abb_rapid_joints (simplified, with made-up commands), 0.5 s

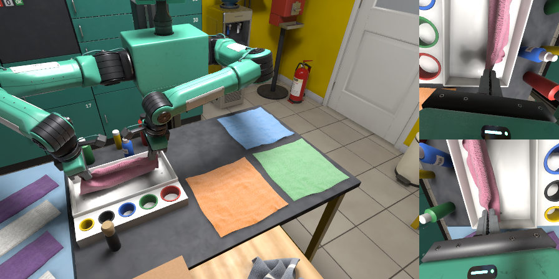R joints 118 75 -117 110 -69 95 -56, 459 -419 96, -23 14 -96, 97 0 -24, 3. L joints 101 -7 -97 80 -63 76 -6, 462 -216 96, -23 -14 -96, -97 0 23, 2. Torso joints 502. Base. Camera 1124 -344 667, -70 37 -61, 46 89 1
T_ROB_R: MoveAbsJ [118.2,74.7,-117.2,109.7,-69.3,94.5,-55.7], v10, fine, tool0;
T_ROB_R: g_MoveTo 3.1;
T_ROB_L: MoveAbsJ [101.3,-7.0,-97.5,80.1,-63.3,76.2,-6.0], v10, fine, tool0;
T_ROB_L: g_MoveTo 2.3;
Set_torso [502.1];
Set_base [0.0,0.0,0.0];

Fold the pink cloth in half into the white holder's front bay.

T_ROB_R: MoveAbsJ [115.3,70.4,-117.9,104.3,-67.3,95.0,-57.3], v50, fine, tool0;
T_ROB_L: MoveAbsJ [98.4,-7.9,-97.4,74.0,-61.0,79.3,-10.6], v50, fine, tool0;
T_ROB_L: g_MoveTo 0.2;
Set_base [0.0,0.1,0.0];
